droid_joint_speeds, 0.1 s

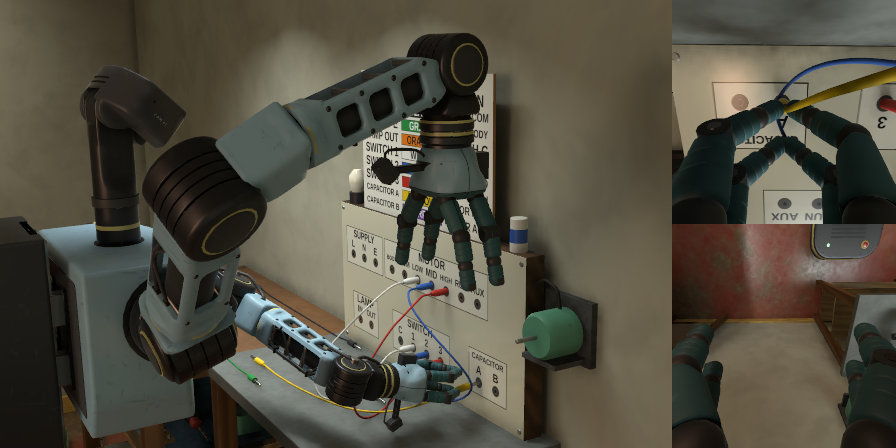R joints 18 136 4 93 -42 108 95, 320 -420 443, 0 0 -100, 0 100 0, 112, tips 19 -66 131, 19 66 131, -19 66 131, -19 -66 131. L joints 63 18 -98 84 -18 -69 14, 643 31 79, 98 0 -21, 0 100 0, 1, tips 19 9 130, 19 -8 130, -19 -4 131, -19 6 131. Torso joints 684. Base. Camera -227 -1213 691, 45 87 -20, 89 -46 -3

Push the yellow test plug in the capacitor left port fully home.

[0.00, 0.00, 0.00, 0.00, 0.00, 0.00, 0.00, 0.00, 0.000, 0.000, 0.000, 0.000, 0.000, 0.000, 0.000, 0.000, 0.000, 0.000, 0.000, 0.000, 0.02, -0.01, 0.02, 0.00, 0.03, 0.00, -0.03, 1.00, 0.000, 0.000, 0.000, 0.000, 0.000, 0.000, 0.000, 0.000, 0.000, 0.000, 0.000, 0.000, 0.000, 0.000, 0.000, 0.00]
